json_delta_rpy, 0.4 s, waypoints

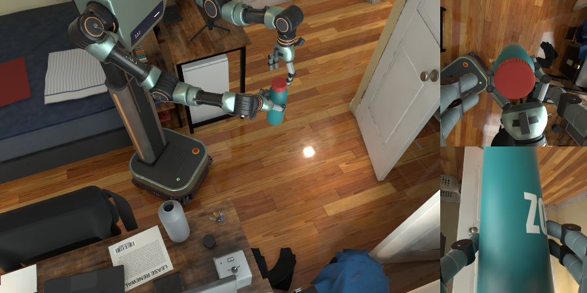R 669 38 315, 28 77 -58, -94 35 1, 66, tips 0 -43 145, 12 40 146, -12 41 146. L 672 45 459, 0 0 -100, 81 -59 0, 79, tips 0 49 145, 12 -48 147, -12 -48 147. Camera 910 -868 1352, -28 48 -83, 90 44 -5

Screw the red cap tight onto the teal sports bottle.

{"right": {"position": {"x": 0.0, "y": 0.1, "z": 0.3}, "rotation": {"roll": 0.0, "pitch": 0.0, "yaw": -0.1}, "grip": 0.41, "thumb": {"thumb_x": 0.0, "thumb_y": 27.7, "thumb_z": -5.9}, "index": {"index_x": 0.0, "index_y": -22.8, "index_z": -4.0}, "middle": {"middle_x": 0.0, "middle_y": -22.8, "middle_z": -3.9}}, "left": {"position": {"x": 1.6, "y": -2.8, "z": -40.0}, "grip": 0.54, "thumb": {"thumb_x": 0.0, "thumb_y": -8.5, "thumb_z": 0.0}, "index": {"index_x": 0.0, "index_y": 6.3, "index_z": 0.0}, "middle": {"middle_x": 0.0, "middle_y": 6.3, "middle_z": 0.0}}}
